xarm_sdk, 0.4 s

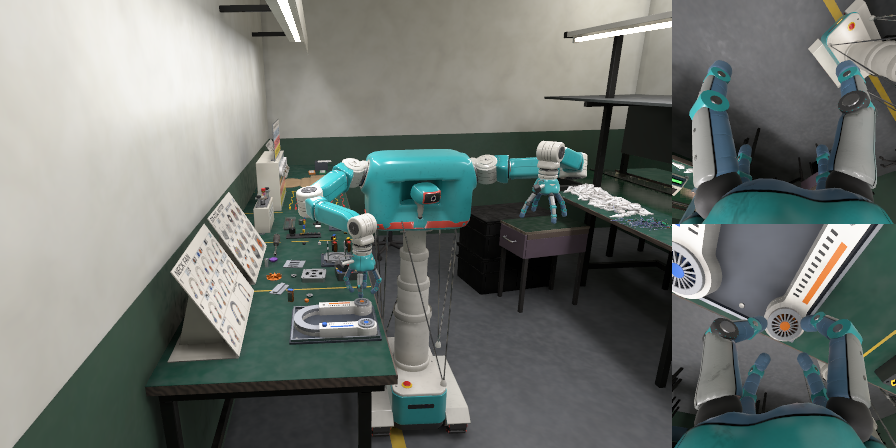R 549 -276 885, -1 0 -100, -97 25 1, 52, tips 0 -33 123, 33 0 123, 0 32 123, -33 0 123. L 394 360 1071, 0 0 -100, 0 -100 0, 126, tips 0 73 123, 73 0 123, 0 -73 123, -73 0 123. Base. Camera 1872 -388 1516, -96 2 -30, 3 100 -2
right.set_servo_cartesian([549.4, -276.2, 884.9, 179.7, -0.1, -104.2])
right.set_gripper_position(349)
right.move_thumb(0.0, -32.8, 123.2)
right.move_index(32.6, 0.0, 123.2)
right.move_middle(0.0, 32.4, 123.2)
right.move_ring(-32.8, 0.0, 122.9)
left.set_servo_cartesian([394.1, 359.6, 1071.0, -180.0, 0.1, 0.1])
left.set_gripper_position(850)
left.move_thumb(0.0, 72.7, 123.1)
left.move_index(72.8, 0.0, 123.1)
left.move_middle(0.0, -72.8, 123.1)
left.move_ring(-72.8, 0.0, 123.1)
base.move(0.0, 0.0, 0.0)

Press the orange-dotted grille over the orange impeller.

right.set_servo_cartesian([549.1, -277.3, 875.9, 179.6, -0.1, -104.2])
right.set_gripper_position(203)
right.move_thumb(0.0, -21.1, 123.3)
right.move_index(21.7, 0.0, 123.3)
right.move_middle(0.0, 21.6, 123.3)
right.move_ring(-23.4, 0.0, 123.0)
left.set_servo_cartesian([394.1, 359.5, 1071.0, -180.0, 0.1, 0.1])
